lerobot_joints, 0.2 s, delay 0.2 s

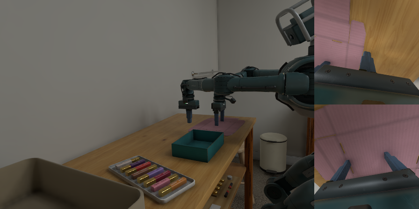R joints 95 30 -103 99 -88 79 -108, 457 -102 794, 2 0 -100, 6 100 0, 100. L joints 90 -1 -94 40 93 -88 -53, 598 25 820, 0 0 -100, 100 -7 0, 0. Torso joints 264. Base. Camera 151 1135 1113, 50 -85 -15, -86 -50 -7
{"right_j1.pos": 95.0, "right_j2.pos": 30.3, "right_j3.pos": -103.1, "right_j4.pos": 99.2, "right_j5.pos": -88.3, "right_j6.pos": 78.5, "right_j7.pos": -108.5, "right_grip.pos": 91, "left_j1.pos": 90.1, "left_j2.pos": -0.8, "left_j3.pos": -93.6, "left_j4.pos": 39.9, "left_j5.pos": 93.1, "left_j6.pos": -88.1, "left_j7.pos": -53.2, "left_grip.pos": 0, "t1.pos": 263.6, "forward.pos": 0.0, "left.pos": 0.0, "turn_left.pos": 0.0}

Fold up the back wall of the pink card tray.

{"right_j1.pos": 93.4, "right_j2.pos": 30.7, "right_j3.pos": -104.1, "right_j4.pos": 99.5, "right_j5.pos": -88.8, "right_j6.pos": 77.1, "right_j7.pos": -109.1, "right_grip.pos": 91, "left_j1.pos": 88.6, "left_j2.pos": -2.2, "left_j3.pos": -93.7, "left_j4.pos": 37.1, "left_j5.pos": 92.3, "left_j6.pos": -87.0, "left_j7.pos": -55.6, "left_grip.pos": 0, "t1.pos": 262.2, "forward.pos": 0.0, "left.pos": 0.0, "turn_left.pos": 0.0}
